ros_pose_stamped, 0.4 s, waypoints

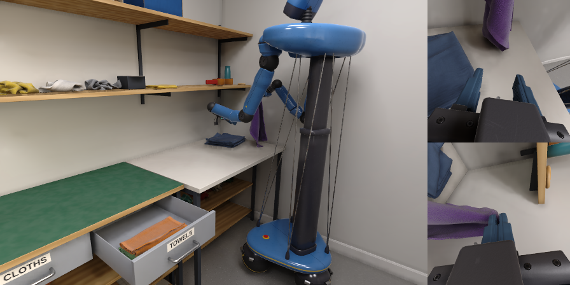R 537 -75 1235, 93 0 -37, 37 -1 93, 5. L 528 172 1026, -1 -81 -58, -100 0 1, 50. Base. Camera -1166 1209 1383, 86 -44 -25, -46 -89 1
right_pose: {position: {x: 0.5375, y: -0.0749, z: 1.2348}, orientation: {x: 0.589, y: 0.583, z: 0.397, w: 0.395}}
right_gripper: {position: 0.0045}
left_pose: {position: {x: 0.5275, y: 0.1715, z: 1.0256}, orientation: {x: 0.628, y: -0.629, z: 0.321, w: 0.327}}
left_gripper: {position: 0.0503}
base: {forward: 0.0000, left: 0.0000, turn_left: 0.000}

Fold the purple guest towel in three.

right_pose: {position: {x: 0.5352, y: -0.0691, z: 1.2363}, orientation: {x: 0.587, y: 0.584, z: 0.396, w: 0.397}}
right_gripper: {position: 0.0066}
left_pose: {position: {x: 0.5255, y: 0.1761, z: 1.0262}, orientation: {x: 0.627, y: -0.628, z: 0.324, w: 0.328}}
base: {forward: -0.0277, left: 0.0619, turn_left: 0.065}
